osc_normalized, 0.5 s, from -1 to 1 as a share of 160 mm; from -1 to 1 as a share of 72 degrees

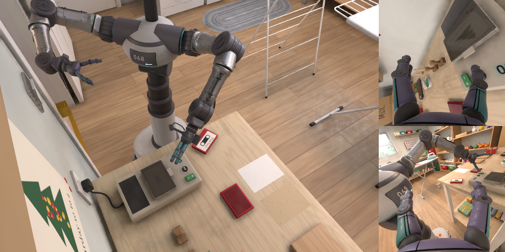R 288 -109 1091, -10 99 -7, 99 9 -14, 83, tips 0 -50 96, 8 49 97, -8 49 97. L 505 252 998, 83 -24 -50, -53 -5 -85, 83, tips 0 50 96, 8 -49 97, -8 -49 97. Camera 865 380 1707, -57 -14 -81, -25 97 1

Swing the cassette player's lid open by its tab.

[0.000, 0.000, 0.000, 0.000, 0.000, 0.000, -1.00, 0.000, 0.000, 0.000, 0.000, 0.000, 0.000, 0.000, 0.000, 0.000, 0.120, -0.092, -0.200, 0.122, -0.052, 0.068, -1.00, 0.000, 0.000, 0.000, 0.000, 0.000, 0.000, 0.000, 0.000, 0.000]
